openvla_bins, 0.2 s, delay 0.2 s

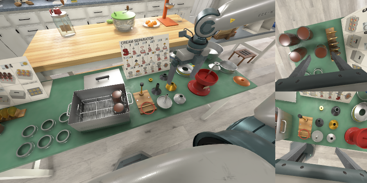R 227 -67 547, 0 61 79, 95 -25 20, 128. L -848 145 507, 0 61 79, -25 -77 59, 90. Base. Camera 652, 0 -61 -79

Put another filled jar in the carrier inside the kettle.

128 128 128 128 128 128 255 127 138 141 128 128 128 180 128 128 128
